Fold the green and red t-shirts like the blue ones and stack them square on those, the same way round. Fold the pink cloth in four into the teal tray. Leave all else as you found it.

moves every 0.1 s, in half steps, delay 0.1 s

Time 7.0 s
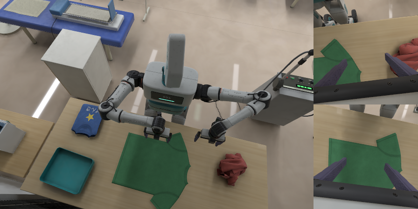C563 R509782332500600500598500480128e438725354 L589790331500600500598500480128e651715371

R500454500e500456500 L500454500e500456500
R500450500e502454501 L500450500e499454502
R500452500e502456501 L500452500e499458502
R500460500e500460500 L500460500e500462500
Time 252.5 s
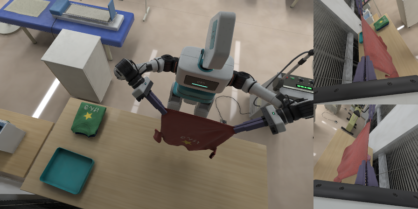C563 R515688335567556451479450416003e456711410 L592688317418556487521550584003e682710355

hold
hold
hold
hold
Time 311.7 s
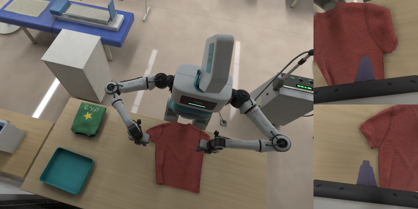C563 R490813326521598492595478478000e438746396 L580819321473596505593527477000e670733315

R544496418484500502500 L481482426486500503500e490488494
R547498422484500502500 L482492424486500503500e488496493
R553502424486500503500 L480498417485500505500e488500493
R560504422486500503500 L480500413485500505500e482498491
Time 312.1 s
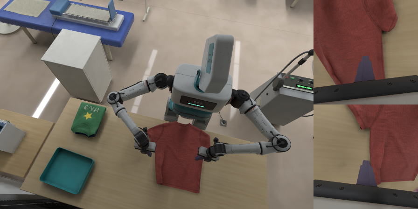C563 R501812308519597482595478480000e443751381 L576817304470595495593527474000e668731313

R566506423485500501500 L479504410486500503500e481504488
R567508425485500501500 L479504410484500502500e477508487
R564512428486500503500 L479504415483500504500e476506489
R560514433486500503500 L481506422485500505500
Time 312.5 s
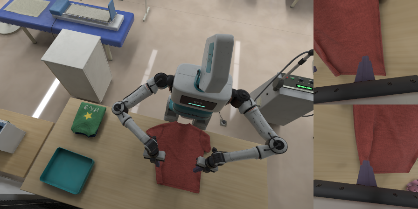C563 R515814292517595472596477483000e453755366 L571817285468594485592527471000e663732311

R550514442487500501500 L485508434486500503500
R539516453489500500500 L488512448489500502500
R532524461494500500500 L490524460493498502500
R527532468 L493534469
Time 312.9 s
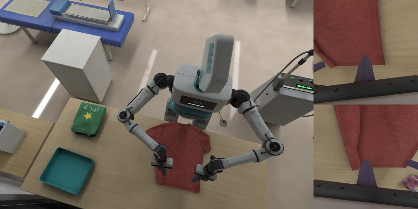C563 R524818281517593466596477484000e461758358 L568821273467592478591526469000e659735309

R517534479 L496536481
R506532490 L498530493
R500528496 L499522497
R496524499 L501516498
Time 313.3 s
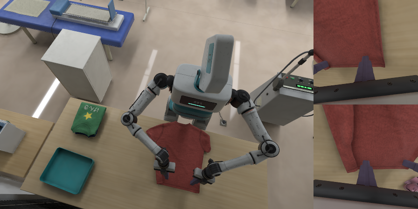C563 R527825278517592466596477484000e464761356 L567827270467592478592526469000e656738308

R486516503
R474506507 L500502500
R462502509
R453500510
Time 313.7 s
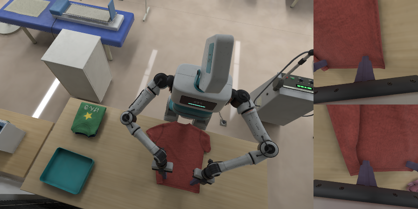C563 R521827279517592465596477484000e461761359 L568828270466592478592526469000e656739308

R451500511
R450500513
R448500512
R448500512
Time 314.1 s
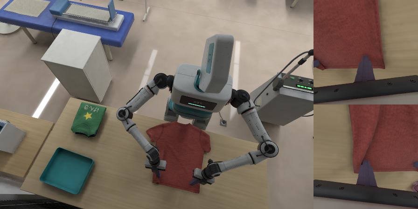C563 R510827281517592465596477484000e455760365 L568828270466592478592526469000e656739308

R447500514
R446500513
R446500513
R448500512500500500510 L500502500500500500510
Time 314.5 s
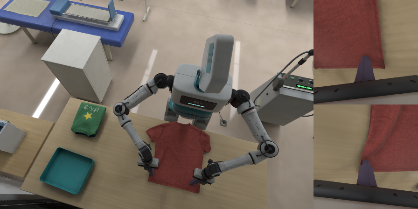C563 R499827284517592466596477484000e450758372 L568828270466592478592526469000e656739308

R448500512500500500506 L500500500498502499506
R449496517502500501510 L500498500498502499510
R452486529506500500500 L503488499495502496500
R458472542510500502517 L503474499493504495507
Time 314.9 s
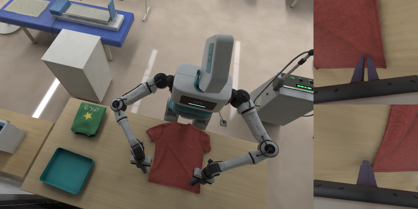C563 R488826289517593467596477484010e445755379 L568827270467591476591524468010e656738308

R460458553510502502500 L500460500493504497500
R463450558510502502503 L499452502493504497509
R470456551508500501500 L498456499493504497500
R479468537506500500500 L498470499
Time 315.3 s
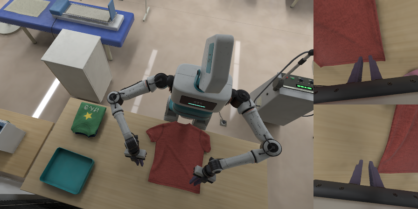C563 R480816300515595473596479482020e440749388 L568818270469591472591520463020e658733309

R490484522504500500500 L500486500498502499500
hold
L500500500
hold
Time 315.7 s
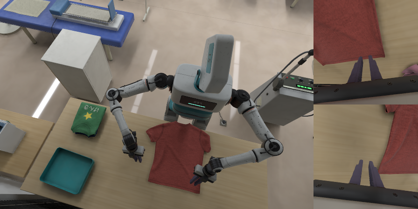C563 R478814303516595475596479481020e439748390 L568816270469591471591520463020e658732309

R501500503502500501500 L496500500500500500503
R504496517504494501500 L482494502496502499500
R510494536506488502504 L463490501493504497504e464488488
R514492559507482503500 L441484503488506498500
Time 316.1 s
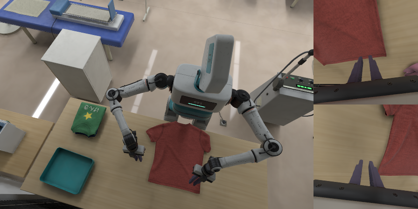C563 R480814307516596478597481485020e439747391 L564815270469590469590518461024e654731307

R516490575511478504507 L425482505484506496503
R517492577513476505500 L418482507482508495500
R519496574514476503503 L415488508482508495503
R518498571514474503500 L415492508484508498500
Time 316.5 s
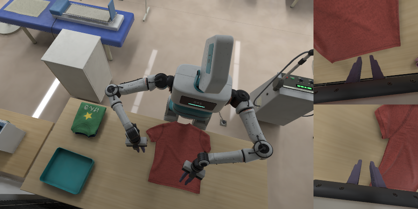C563 R483812323515598489599485501030e437745397 L546811271470587460588509454030e638730304

R517500567512474502500 L417494509484510498500
R518504565511478504500 L417498511484508498500
R521508562509482505500e496488516 L411502513485504499500
R523514558507484505500e499494513 L406508515487504499500
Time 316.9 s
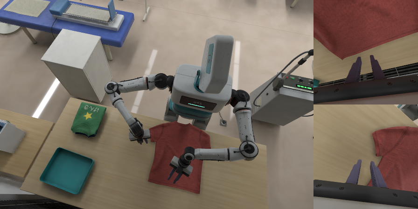C563 R487813337513599498598488517030e436743400 L528811274469582452586502449030e620732304

R523518556507484505500e499498508 L406512515487504499500
R523522552509484505500e499508502 L411516515487504499500
R520522544507486505503e503512497 L420518514489504502503
R517524534507486505500e504512491 L434520511489502502500
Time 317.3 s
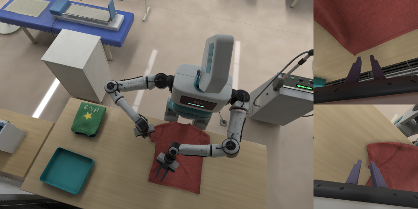C563 R492817348509600505596490527030e436744401 L508814277468578446584497446030e600736309

R510526523505488504500 L445522509489502500500
R506526513504492501500 L457526505
R502524507 L469530503498500499500
R501520503 L482526502
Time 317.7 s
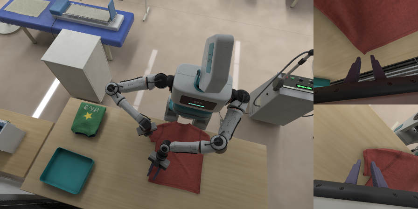C563 R494822352506599508594491533033e437747400 L498820278469576442584494446033e590742315

R501516503 L490518503498500499500
L496510500
R500502500
hold
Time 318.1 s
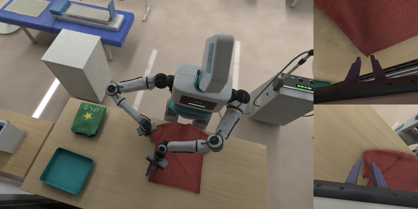C563 R494825352507599508594491533033e437747400 L497823279469575442584493446033e588744317

hold
R500504500 L500504500
R500508500 L500508500
R500512500 L500512500
R501514503 L500516500
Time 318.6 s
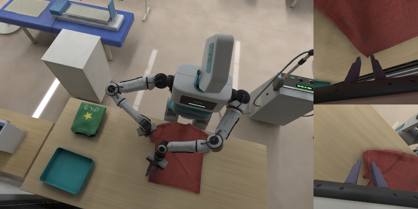C563 R494826352507599508594491533033e437748400 L497824278469575442584493446033e588745317

R501516503 L502518501
R501516503 L502516501
R501514503 L500512500
R499510502500500500493 L498510499500500500493
